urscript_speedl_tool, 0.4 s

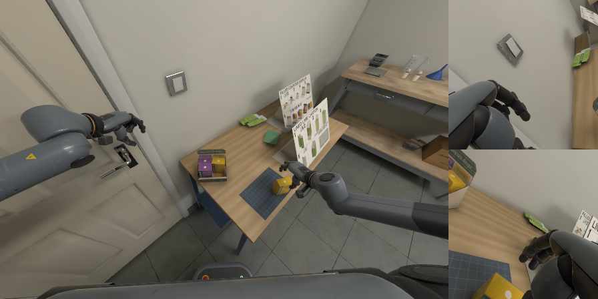R 292 604 362, -4 98 19, -23 -19 95, 69, tips 17 4 124, 27 89 124, 6 89 124, -16 89 121. L -313 366 390, 6 97 24, -19 25 -95, 24, tips 17 -19 124, 26 -74 125, 6 -44 75, -13 -41 67. Base. Camera 739, 0 75 66, 100 0 0

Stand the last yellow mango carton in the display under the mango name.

speedl(in_tool([0.005, -0.015, 0.076, -0.02, -0.01, 0.06]), a=5) # right
rq_move(95) # right
set_thumb([0.000, 0.009, 0.000]) # right
set_index([0.000, -0.012, 0.000]) # right
set_middle([0.000, -0.008, 0.000]) # right
set_ring([0.000, -0.012, 0.000]) # right
speedl(in_tool([0.000, 0.000, 0.000, 0.00, 0.00, 0.00]), a=5) # left
rq_move(192) # left
set_thumb([0.000, 0.000, 0.000]) # left
set_index([0.000, 0.000, 0.000]) # left
set_middle([0.000, 0.000, 0.000]) # left
set_ring([0.000, 0.000, 0.000]) # left
set_base([0.000, 0.000, 0.000])
